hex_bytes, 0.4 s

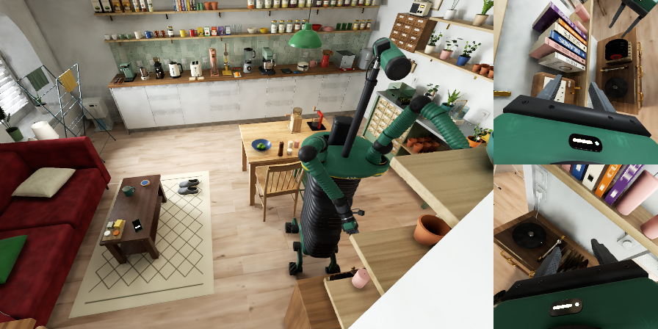R 583 1090 594, 35 58 -73, -54 -52 -67, 70. L 901 810 638, -40 62 -67, 2 74 67, 64. Base. Camera 2263, 0 66 75, 100 1 0

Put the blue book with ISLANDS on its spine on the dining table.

CFF79A9B4509BFFADF5C09BD69FACF8267178DB6B0800800800
